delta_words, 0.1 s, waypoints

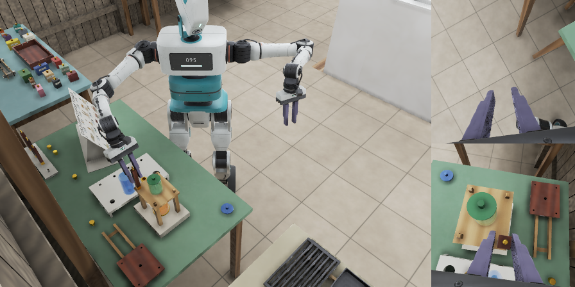R -369 1130 913, 28 91 -29, -72 0 -69, 30. L 321 1104 1216, 7 98 -16, -92 0 -38, 32. Base. Camera 2112, -2 72 70, 100 3 0

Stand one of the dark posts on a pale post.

R up 1 tipaway 0 open 7 L right 0 tipaway 0 B500500500
